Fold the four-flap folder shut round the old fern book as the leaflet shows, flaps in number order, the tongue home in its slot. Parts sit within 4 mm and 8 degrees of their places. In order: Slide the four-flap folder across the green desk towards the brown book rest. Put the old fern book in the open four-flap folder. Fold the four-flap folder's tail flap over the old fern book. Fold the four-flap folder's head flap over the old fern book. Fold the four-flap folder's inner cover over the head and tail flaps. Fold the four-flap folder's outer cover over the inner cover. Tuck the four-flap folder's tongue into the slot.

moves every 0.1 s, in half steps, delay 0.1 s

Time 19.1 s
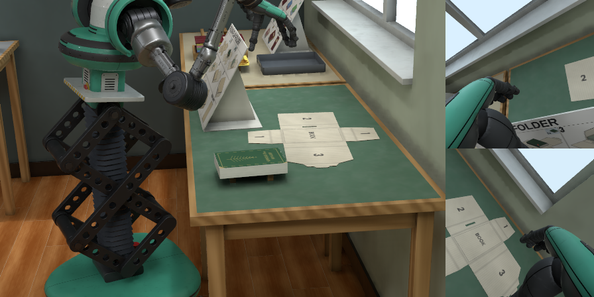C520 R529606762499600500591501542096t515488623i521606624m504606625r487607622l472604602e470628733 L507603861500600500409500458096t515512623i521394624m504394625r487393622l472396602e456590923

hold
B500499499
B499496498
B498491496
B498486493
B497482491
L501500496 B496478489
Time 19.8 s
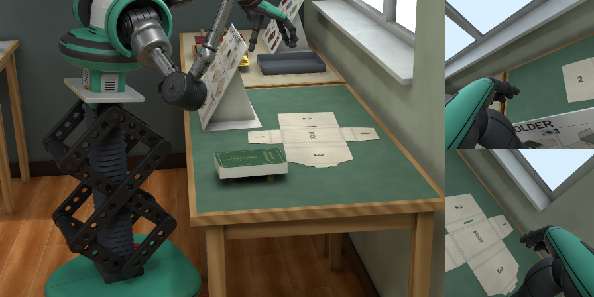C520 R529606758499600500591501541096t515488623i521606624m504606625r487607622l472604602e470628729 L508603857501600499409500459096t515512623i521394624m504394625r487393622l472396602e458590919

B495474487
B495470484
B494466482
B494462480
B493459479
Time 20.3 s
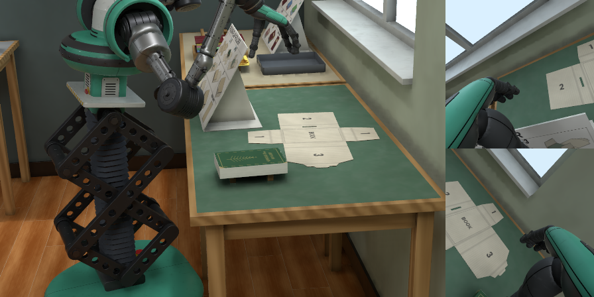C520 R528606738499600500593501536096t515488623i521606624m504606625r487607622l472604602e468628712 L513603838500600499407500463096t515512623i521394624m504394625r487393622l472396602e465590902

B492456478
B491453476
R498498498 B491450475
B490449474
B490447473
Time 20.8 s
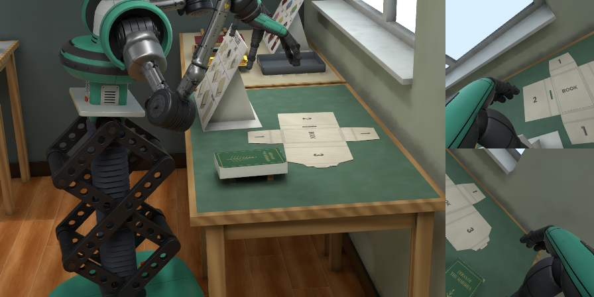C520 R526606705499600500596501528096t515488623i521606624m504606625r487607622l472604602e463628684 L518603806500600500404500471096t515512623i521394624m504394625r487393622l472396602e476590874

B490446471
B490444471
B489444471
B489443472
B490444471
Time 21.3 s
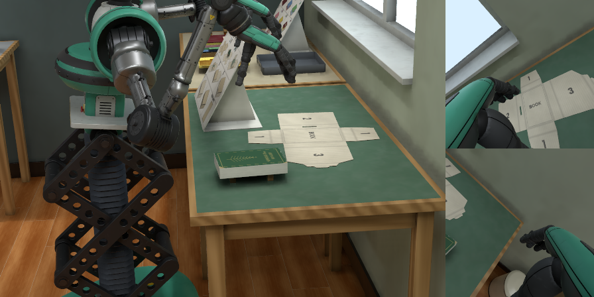C520 R519606665499600500598501519096t515488623i521606624m504606625r487607622l472604602e454628651 L521603766500600500402500481096t515512623i521394624m504394625r487393622l472396602e486590839

B490444471
B490446472
B490447473
B490448473
B491450474
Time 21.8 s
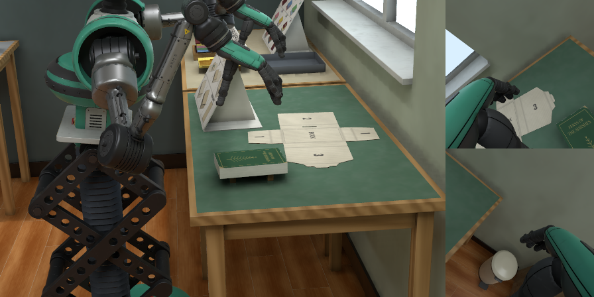C520 R507606626499600500600501509096t515488623i521606624m504606625r487607622l472604602e442628619 L520603726500600500400500491096t515512623i521394624m504394625r487393622l472396602e493590802

B491452476
B492455477
B492458479
B493462480
B494465482
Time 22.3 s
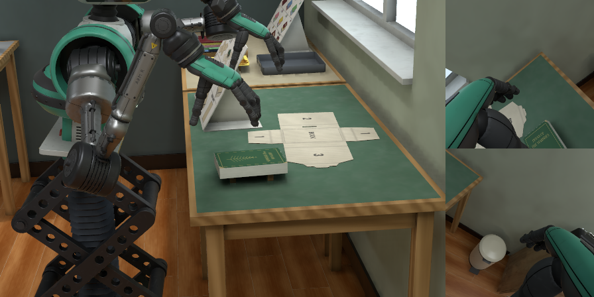C520 R495606594499600500600501500096t515488623i521606624m504606625r487607622l472604602e429628592 L516603692500600500400500499096t515512623i521394624m504394625r487393622l472396602e495590771

B495468484
B495472486
B496477488
B497481490
B498485492
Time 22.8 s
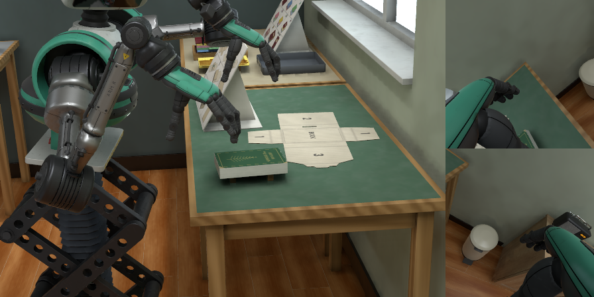C520 R485606573499600501600501494096t515488623i521606624m504606625r487607622l472604602e419628576 L512603671500600500400500505096t515512623i521394624m504394625r487393622l472396602e496590750

B498490495
B499495497
hold
hold
hold
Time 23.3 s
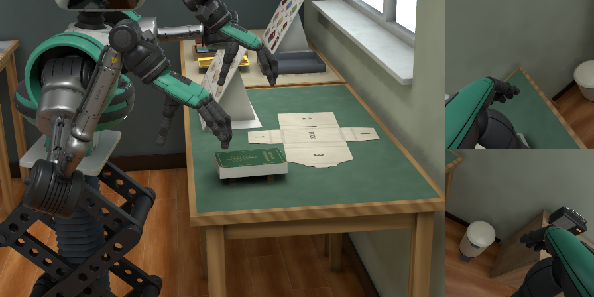C520 R482606568499600500600501493096t515488623i521606624m504606625r487607622l472604602e416628571 L510603665500600500400500507096t515512623i521394624m504394625r487393622l472396602e496590744

hold
hold
hold
R500508502e496506499 L500510502e502508502
R502524502e495520497 L502526502e506520501
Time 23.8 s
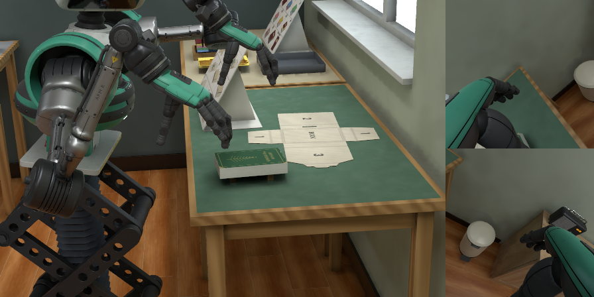C520 R482606568499600500600501493096t515488623i521606624m504606625r487607622l472604602e416628571 L511603665500600500400500507096t515512623i521394624m504394625r487393622l472396602e496590744

R504542499500500502500e499538496 L504542501500500502500e513534501
R504554499e502550498 L504552499e517542502
R504560499e498556500 L504562499e517544504
R500552502e500552500 L502554500e517540502
R498546502e502546498 L498546502e517536502
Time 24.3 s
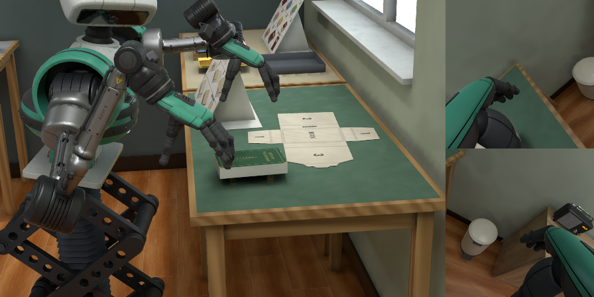C520 R483618568498600500600502493096t515488623i521606624m504606625r487607622l472604602e415638571 L511615665499600500400499507096t515512623i521394624m504394625r487393622l472396602e499598745

R498544500e501546496 L498544500e516534500
R500546500e503546495 L500546500e516536500
R500544500e503544495 L500542500e516534500
R500542500e503544495 L498540500e516532500
R498536500e505540495 L496534501e516528498
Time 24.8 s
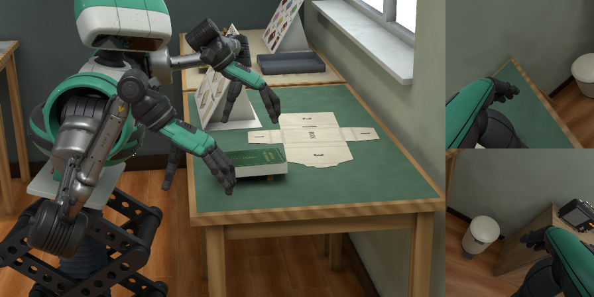C520 R483631568498600500600502492096t515488623i521606624m504606625r487607622l472604602e415653570 L511629665500600500400500507096t515512623i521394624m504394625r487393622l472396602e504609745

R496524501e508534490 L496524501e515524494
R494508501 L496508501500500498500
R496500501500500498500 L496498501
R498494500500500498500
hold
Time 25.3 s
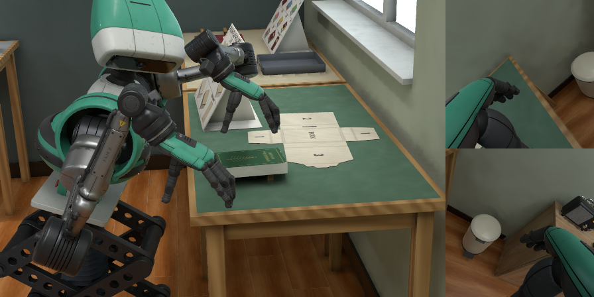C520 R482635568499600500600501492096t515488623i521606624m504606625r487607622l472604602e417657569 L511632665501600499400501507096t515512623i521394624m504394625r487393622l472396602e506612745

hold
R502504500
Lt500502500i500497499m500499500
Lt500509496i500489495m500493497r500497498l500499499
Lt500517490i500481488m500485490r500492495l499493495
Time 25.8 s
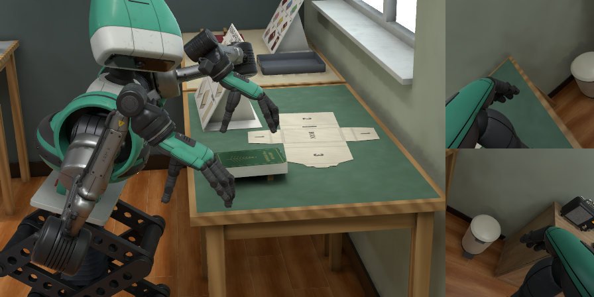C520 R482635568499600500600501492096t515488623i521606624m504606625r487607622l472604602e416657569 L511632665500600499400500507096t515513623i521394624m504394625r487393622l472396602e506612745

Lt501520487i500481487m500483488r500483489l499489492
Lt504516487i500489490m500484487r500482488l498481484
Lt500509492i500492492m500489491r500488491
Lt501504496r500493494l499492492
Lt497501498r500495495l499496495
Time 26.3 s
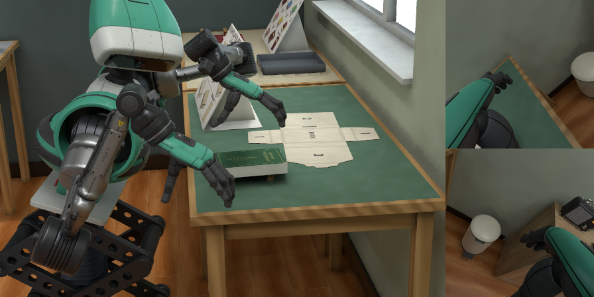C520 R482635568499600500600501492096t515488623i521606624m504606625r487607622l472604602e416657569 L511632665500600499400500507096t518535608i521373610m504372610r487374609l471380590e506612745

Lr500496497l499496495
Ri499500500m500496500 Ll499497496
Ri497500500m500476497r500484501l500495502
Ri496500500m501449480r500456492l502471507
Ri495500500m502445456r502438465l506442491
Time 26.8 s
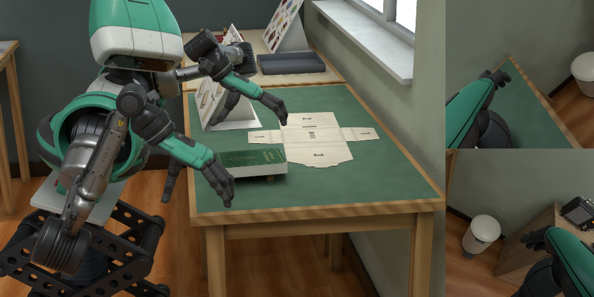C520 R482635568499600500600501492096t515488623i520606624m504599625r487603622l472603603e416657569 L511632665500600499400500507096t515536606i521370607m504370608r487369605l470376585e506612745

Rm502465456r503452448l507441463
Rm501487473r503478457l505466455
Rl501493468
Rm500499495l500501487
Rr500500496l501500495
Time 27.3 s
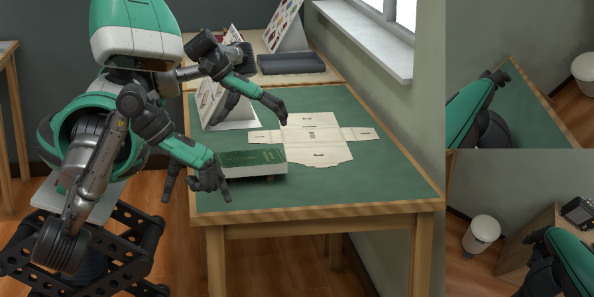C520 R482635568499600500600501492072t515488623i515605624m506544579r490540570l478539565e416657569 L511632665500600499400500507096t515536606i521370607m504370608r487369605l470376585e506612745

Rl500500497
hold
Rl500500499
hold
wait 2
L518512541502500500500e496486552
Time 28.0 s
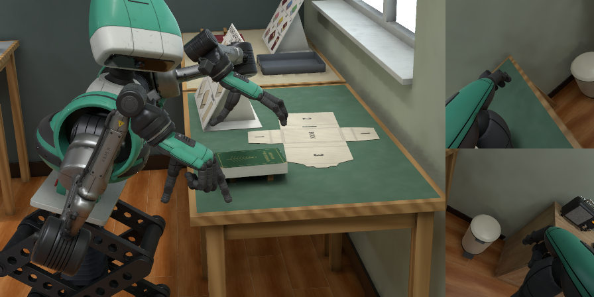C520 R482635568499600500600501492072t515488623i515605624m506544575r491540567l479539559e416657569 L511632665500600499400500507096t515536606i521370607m504370608r487369605l470376585e506612745

L535522582504500501500e485470604
L545528607506500501500e472464629
L543526605e461468624
L540528602504500501500e460492610
L542526601506500501500e462518601
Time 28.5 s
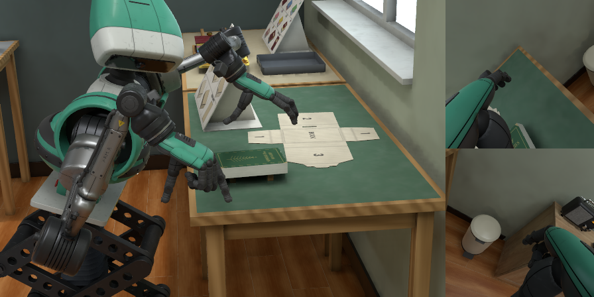C520 R482635568499600500600501492072t515488623i515605624m506544575r491540567l479539559e417658569 L519638686501600503400501507096t515536606i521370607m504370608r487369605l470376585e501606768

L542528601506502501500e460532593
L542530603506502499500e454534586
L542528601506502499500e448530580
L541526599506500499500
L541528599504500499500
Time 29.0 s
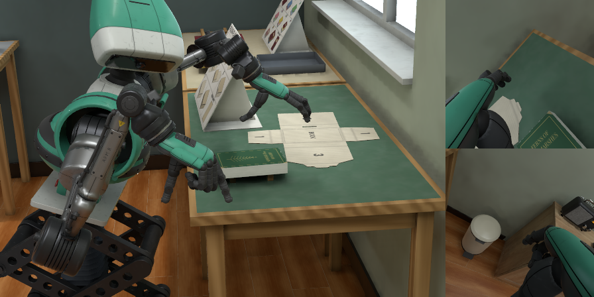C520 R482635568499600500600501492072t515488623i515605624m506544575r491540567l479539559e417658569 L530646713501600508400500509096t515536606i521370607m504370608r487369605l470376585e489613792

L542528601504500499500
L542528601506502499500
L544528601506502499500
L544528601506500499500
L542528601506500499500
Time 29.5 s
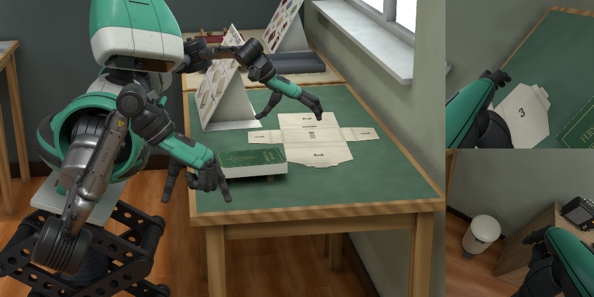C520 R482635568499600500600501492072t515488623i515605624m506544575r491540567l479539559e417658569 L541653739502599513400500510096t515536606i521370607m504370608r487369605l470376585e474621807

L541528599506500499500
L542526601506500499500
L544526601506500499500
L544528601506502499500
L542528601
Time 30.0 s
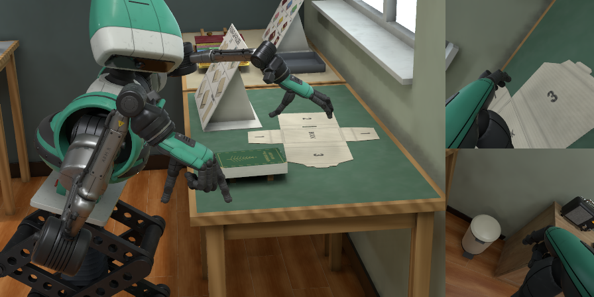C520 R482635568499600500600501492072t515488623i515605624m506544575r491540567l479539559e417658569 L552660766502598518401500510096t515536606i521370607m504370608r487369605l470376585e462625813

L542530601504500499500
L541536597506500499500
L537546588505500497500
L524572558503500497500
L511590528
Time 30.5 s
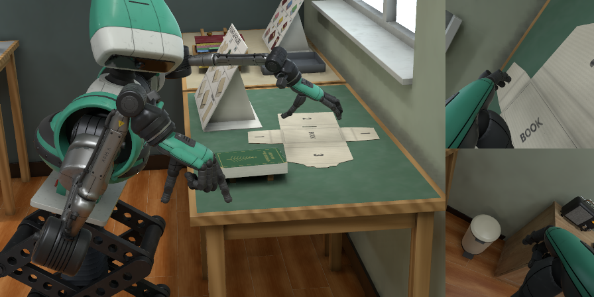C520 R482635568499600500600501492072t515488623i515605624m506544575r491540567l479539559e417658569 L562670790503598522401500511096t515536606i521370607m504370608r487369605l470376585e458627815

L504566507
L500526500
hold
hold
hold
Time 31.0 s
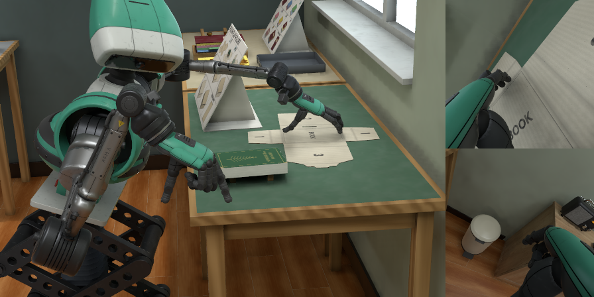C520 R482635568499600500600501492072t515488623i515605624m506544575r491540567l479539559e417657569 L563681792503597522401500511096t515536606i521370607m504370608r487369605l470376585e458629815

hold
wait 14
L502510510
L506522517500502500500e502496500
L506522515
L503512505
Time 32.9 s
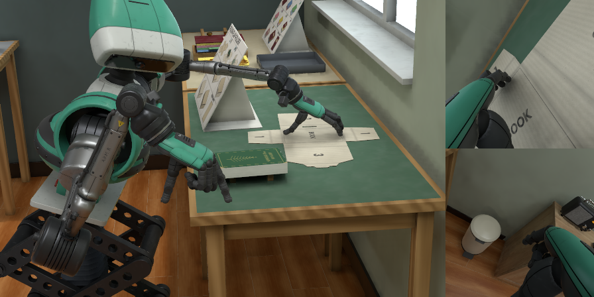C520 R482635568499600500600501492072t515488623i515605624m506544575r491540567l479539559e417657569 L563684794503597522401500512096t515536606i521370607m504370608r487369605l470376585e458629815

L498512500
L498510500
L498510500t501500500
Li501501501
hold
Li501502501
Lt502500501
Lm501500501
L498510498t502499501
L496512493t502499501
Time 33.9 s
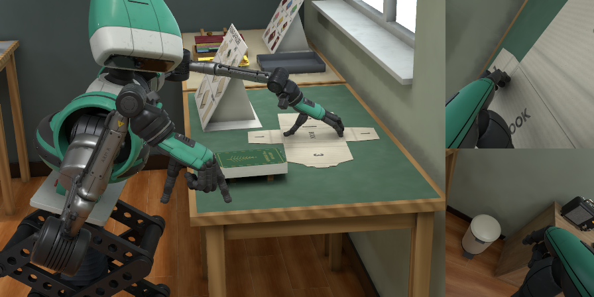C520 R482635568499600500600501492072t515488623i515605624m506544575r491540567l479539559e416657569 L564685794504597522401501512096t514537606i521370606m503369608r487369605l470376585e458629814

L494514483500498502500
L491512471i502502502m502501501
L489512460500498502500t505499501
L487512454500498502500t506499501m502502501
L486512448500498502500i503503502
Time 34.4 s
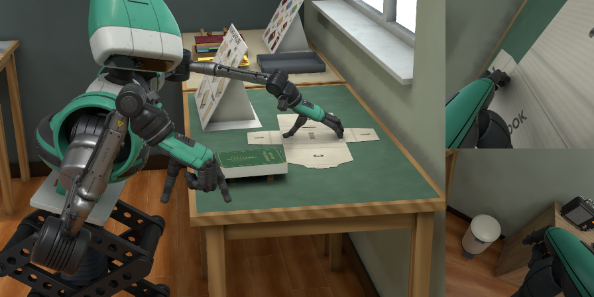C520 R482635568499600500600501492072t515488623i515605624m506544575r491540567l479539559e416657569 L563686790504597523401502511096t512536606i520369606m503368608r487369605l470376585e459629814

L483512442500496502500t507499501m502503501
L481512437
L481512435500496502500t507499502
L482512432i503503502
L482512432499496504500t506498502m501502501
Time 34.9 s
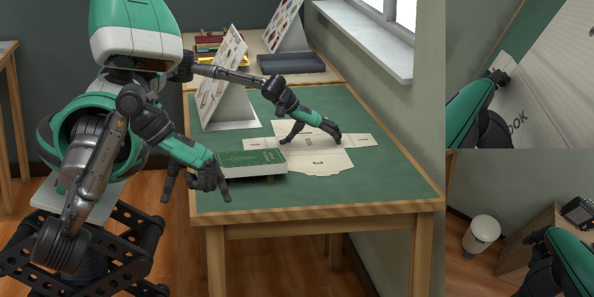C520 R482635568499600500600501492072t515488623i515605624m506544575r491540567l479539559e416657569 L559685776504597523400502507096t514537605i520370606m505369608r487369605l470376585e462630813

L481512435i503503503e531500485
L481514437500496502500t506498502m500503502
L482512440
L483512444500498502500
L485514452500498502500
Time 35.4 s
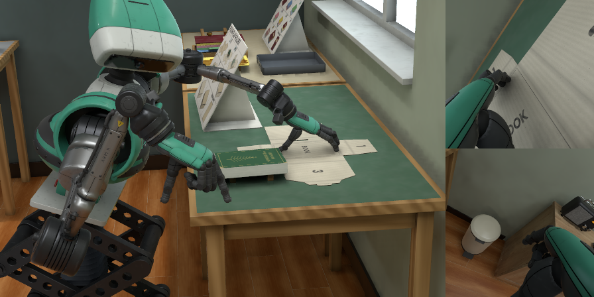C520 R482635568499600500600501492072t515488623i515605624m506544575r491540567l479539559e417658569 L555685760503597523400502504096t516537606i521370607m505370608r487369605l470376585e469630810

L489514460
L491514469501498504500
L493514477i504503502m500502501
L493514487t505497502
Lt504497502
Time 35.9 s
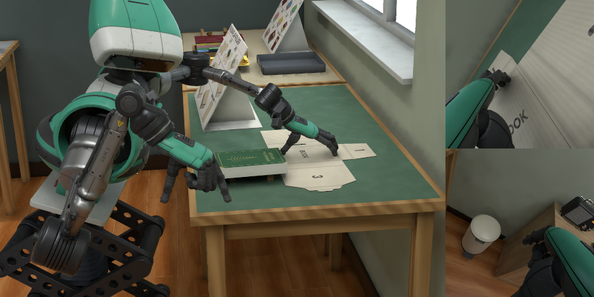C520 R482635568499600500600501492072t515488623i515605624m506544575r491540567l479539559e417658569 L554685751502597523400502502096t516537606i520370607m504370608r487369605l470376584e474631807

Li504504503
hold
Lm500503502
hold
Lt503498502
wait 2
Li505505504
Lt503498501i505505503
Lm501503502
hold
L497508497t502496504i502505505m501504504r500504503l501503504
L503478497t500495506i500506506m500506505r500506504
L512442497i500505504r500505504
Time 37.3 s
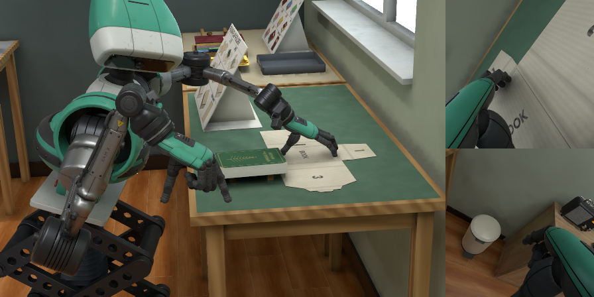C520 R482635568499600500600501492072t515488623i515605624m506544575r491540567l479539559e417658569 L553685751502597523400502502096t515536607i522371608m504370609r487371606l470377586e474631807

L518414498500504502500i499503502m500503502e507470496
L513410495498508500500t500493504i499506503m500504501
L493430487497520503500t500501499i499500500m500499500
L472458478497532505500t500496502i500503502m500501501
L459480473495538505500t500503498i500497498m500498499
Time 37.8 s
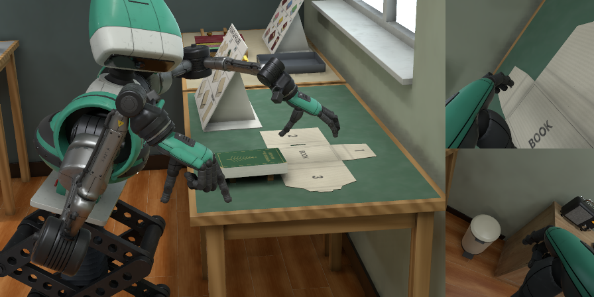C520 R482635568499600500600501492072t515488623i515605624m506544575r491540567l479539559e416657569 L554667748502598521401499512096t515529612i521378613m504376613r487374609l471379588e475626806

L454490471495538503500i500498499
L453494472493538506500
L452496470493538506500
L452498470495538505500
L452496470495538505500
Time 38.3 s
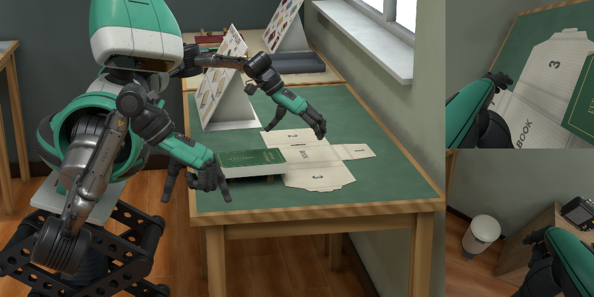C520 R482635568499600500600501492072t515488623i515605624m506544575r491540567l479539559e416657569 L543664741505599516411497545096t515531611i521375611m504375612r487375609l471379588e468626811

L453494472493538506500
L453496472493538506500
L453496472495538505500
L452496470495538505500
L453496472493538506500
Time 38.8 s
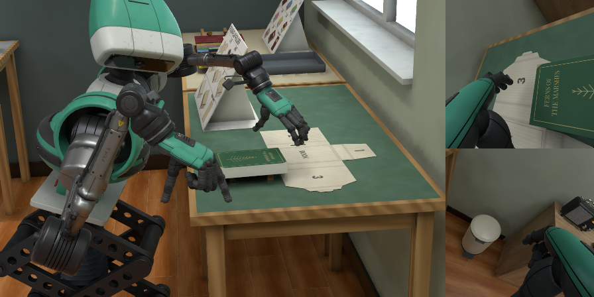C520 R482635568499600500600501492072t515488623i515605624m506544575r491540567l479539559e416657569 L531663733506599510432496573096t515531611i521375611m504375612r487375609l471379588e463626813

L453496472493538506500
L454496471495538505500
L454496471495538507500
L454496470495538507500
L454494470493538506500e507494496
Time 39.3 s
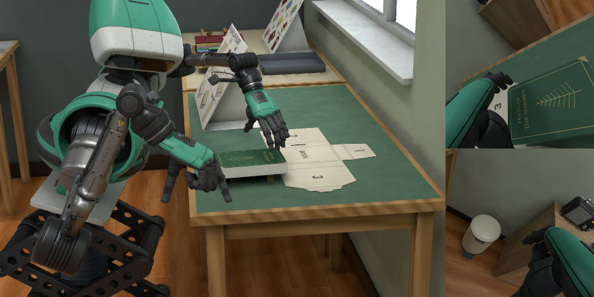C520 R482635568499600500600501492072t515488623i515605624m506544575r491540567l479539559e416657569 L519662725503600505460497592096t515531611i521375612m504375612r487375609l471379588e461626813

L453496472493538506500
L457496475495536505500
L472498484497522505500
L490498492498508502500
hold
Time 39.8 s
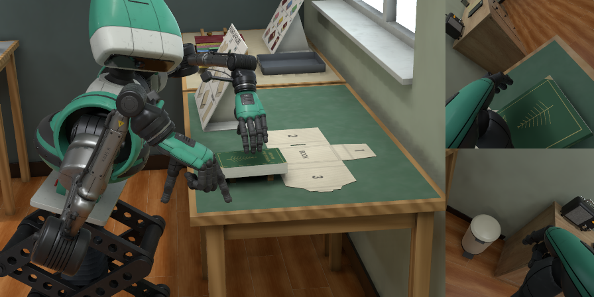C520 R482635568499600500600501492072t515488623i515605624m506544575r491540567l479539559e416657569 L509662719500600500487500599096t515531611i521375612m504375612r487375609l471379588e464626812

hold
L500500502500500500500
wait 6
L502520491
L503540485
L503550487
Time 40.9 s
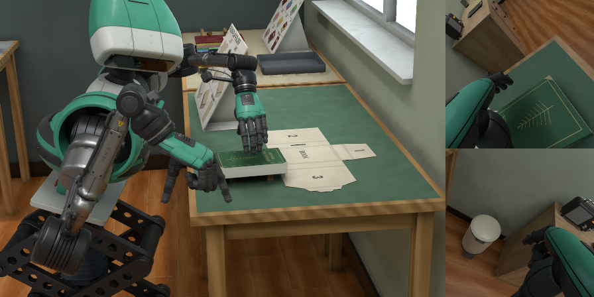C520 R482635568499600500600501492072t515488623i515605624m506544575r491540567l479539559e416657569 L509663718500600500487500599096t515531611i521375612m504375612r487375609l471379588e464626812

L501546496
L500534500
L498524500
L500512500
hold
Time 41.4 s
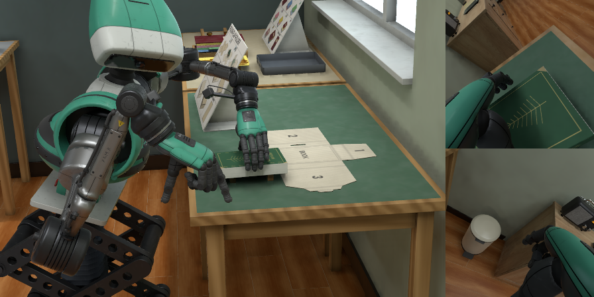C520 R482635568499600500600501492072t515488623i515605624m506544575r491540567l479539559e416657569 L510674716500600500487500599096t515531611i521375612m504375612r487375609l471379588e465629812

L500500500
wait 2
Li500502501m500501501r500501501l501502502
Lt500496503i500505504m500504504r500505504l501505505
Li500505504
Li500505504m500505504r500505504l501504504
Lt500498502i500505504m500506504r500505504l500504504
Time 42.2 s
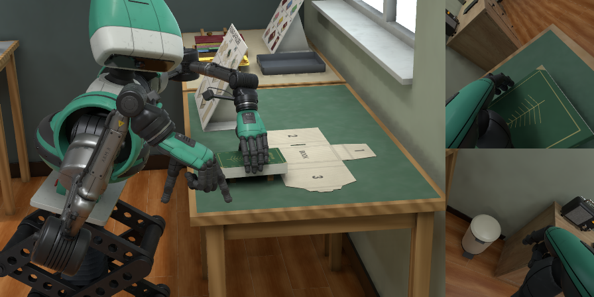C520 R482635568499600500600501492072t515488623i515605624m506544575r491540567l479539559e416657569 L510674716500600500487500599096t515528613i521379615m504378615r487378612l471383592e465629812

Lt500498501i500505504m500506504r500505504l500504504
Lt500498501i500506503m500505503r500506504l500505504
Lt500497502i500507504m500505503r500506504l500505504
Lt500496502i500502501m500505503r500506503l500504503
Lt500495503m500505503r500506503l500504503
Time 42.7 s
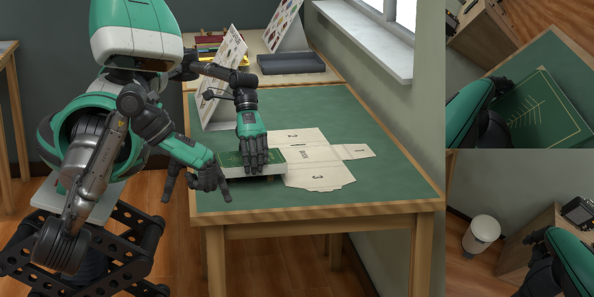C520 R482635568499600500600501492072t515488623i515605624m506544575r491540567l479539559e416657569 L510674716500600500487500599096t515524616i521385619m504386621r488386618l472390598e465629812

Lt500499501m500505503r500502501l500506504
Lt500492503i500508503m500503500r500503501l500504502
Lt501476507i500517506m500507501r500505502
Lt501461507i499524507m500511501r500508502
Lt501459506i499525506m500513501r500508502
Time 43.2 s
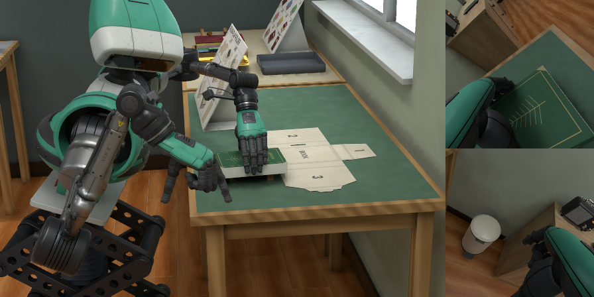C520 R482635568499600500600501492072t515488623i515605624m506544575r491540567l479539559e416657569 L510674716500600500487500599096t515520618i521387620m504389623r488389620l472396603e465629812

Lt501459505i499527506m500515502r500509502
Lt500459505i500527507l499500500
hold
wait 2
L500502500
L500492498
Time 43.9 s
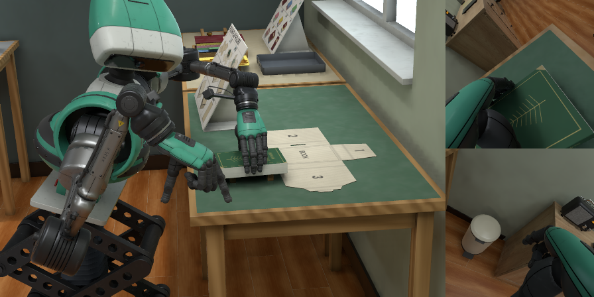C520 R482635568499600500600501492072t515488623i515605624m506544575r491540567l479539559e416657569 L510673717500600501487499599096t516518620i521386620m504388623r487388619l472397603e466629812

L500478500
L502456502t497461503i500530507m501517502r501510503l499499499
L511440512t495462503
L536452533
L564478555t493462503i500531507m501518502r501511503l500498499
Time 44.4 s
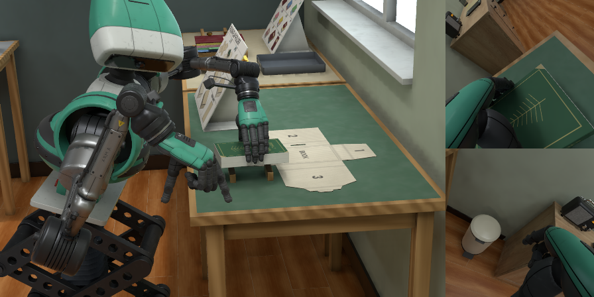C520 R482635568499600500600501492072t515488623i515605624m506544575r491540567l479539559e416657569 L511665718500600500487500599096t518517621i521385620m504387623r487388619l472398604e465627812

L579498568500502500500
L582504571e504498499
L580506572t493463503i500531508e509496496
L580504572500502498500
L580506570
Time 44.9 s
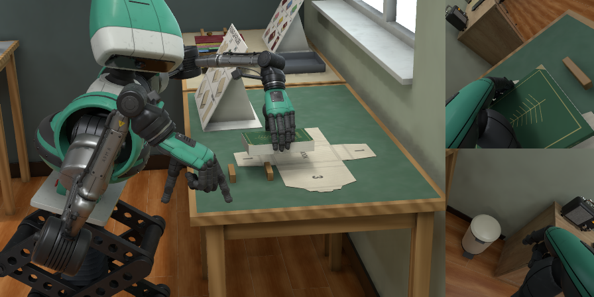C520 R482635568499600500600501492072t515488623i515605624m506544575r491540567l479539559e417658569 L531665736500600500488500599096t517518621i521385620m504387623r487388619l472396602e466627811

L578508570t493464503r501512503l500501500
L572518563502502500500
L560528554
L536544533
L513552513
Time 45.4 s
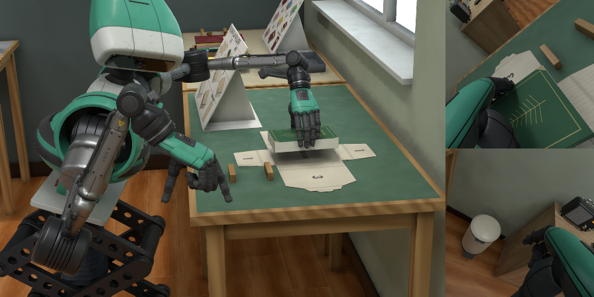C520 R482635568499600500600501492072t515488623i515605624m506544575r491540567l479539559e416657569 L549671752499600500490500599096t515518621i521385620m504387623r488387619l472396602e473629807

L500538500t494465503i500532507
hold
L500496498
hold
Lt495466503l499501501
L498496500500500498500
hold
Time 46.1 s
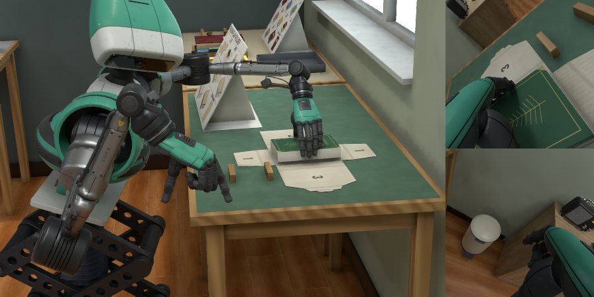C520 R482635568499600500600501492072t515488623i515605624m506544575r491540567l479539559e416657569 L550677753500600500490500599096t515518620i522386620m504387623r488387619l472396602e474631807

hold
L500496498t495467504m500519503r501513504
hold
hold
hold
